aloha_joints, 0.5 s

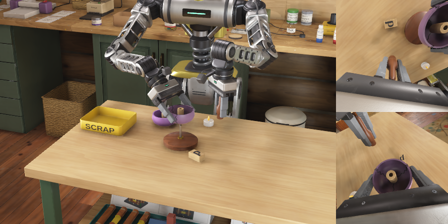R joints 58 12 -56 71 -109 55 -25, 580 73 113, 31 70 -64, 92 -40 0, 95. L joints 70 18 -43 56 -131 110 151, 586 207 142, 0 0 -100, -78 -62 0, 25. Torso joints 436. Camera 2099 496 815, -87 -27 -40, -30 96 0
[1.228, 0.309, -0.745, 0.975, -2.282, 1.915, 2.636, 0.23, 1.019, 0.205, -0.983, 1.239, -1.907, 0.955, -0.435, 0.86, 0.436]

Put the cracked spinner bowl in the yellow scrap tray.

[1.228, 0.309, -0.745, 0.976, -2.282, 1.915, 2.637, 0.17, 0.902, 0.494, -0.919, 1.654, -2.140, 0.990, -0.020, 0.81, 0.436]
